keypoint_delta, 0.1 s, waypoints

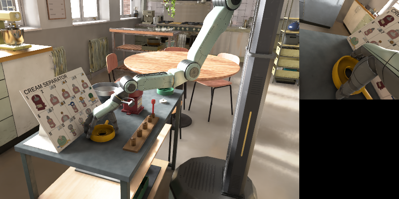R -207 572 965, -4 100 -2, -93 -5 -36, 115, tips 20 -10 148, 27 125 149, 5 125 150, -16 121 145. Base. Camera 599, 1 38 93, 100 -3 0

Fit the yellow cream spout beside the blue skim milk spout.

R500472501488499495513501504t498523504i499485504m500490501r500495501 B500500500
